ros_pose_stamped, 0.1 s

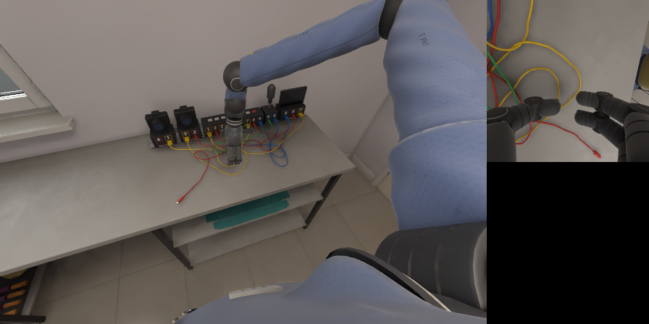R 687 -162 84, -6 12 -99, -99 10 7, 20, tips 0 -22 159, 15 21 160, -15 21 160. Base. Head -19 49. Camera 131 -31 710, 62 -21 -76, -32 -95 0
pose: {position: {x: 0.6868, y: -0.1616, z: 0.0840}, orientation: {x: -0.667, y: 0.742, z: 0.065, w: 0.018}}
gripper: {position: 0.0203}
thumb: {thumb_x: 0.0000, thumb_y: -0.0219, thumb_z: 0.1587}
index: {index_x: 0.0152, index_y: 0.0208, index_z: 0.1600}
middle: {middle_x: -0.0152, middle_y: 0.0211, middle_z: 0.1600}
base: {forward: 0.0000, left: 0.0000, turn_left: 0.000}
head: {pan: -0.325, tilt: 0.851}

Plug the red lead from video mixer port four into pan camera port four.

pose: {position: {x: 0.6682, y: -0.1085, z: 0.0836}, orientation: {x: -0.724, y: 0.687, z: 0.060, w: 0.017}}
gripper: {position: 0.0202}
thumb: {thumb_x: 0.0000, thumb_y: -0.0220, thumb_z: 0.1583}
index: {index_x: 0.0152, index_y: 0.0212, index_z: 0.1596}
middle: {middle_x: -0.0152, middle_y: 0.0204, middle_z: 0.1596}
base: {forward: 0.0001, left: 0.0000, turn_left: 0.000}
